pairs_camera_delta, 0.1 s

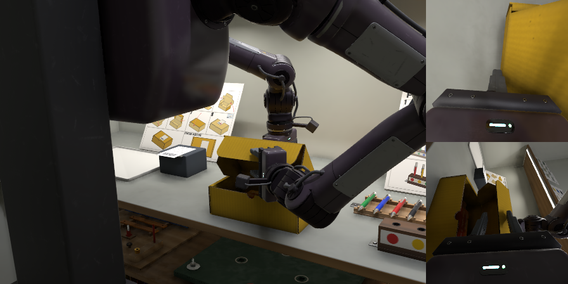R 101 48 1047, -28 -22 94, -3 -97 -23, 43. L 183 91 1190, 7 96 28, -56 27 -78, 0. Base. Camera 1264, -5 -97 -25

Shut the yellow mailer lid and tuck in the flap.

R: position x=-2 y=+11 z=-2 rotation rx=-7.7 ry=-0.4 rz=+4.9 grip=-1 | L: position x=+0 y=+0 z=+1 rotation rx=+2.6 ry=+0.3 rz=-1.8 | base forward=+0 left=+0 turn_left=+0.0
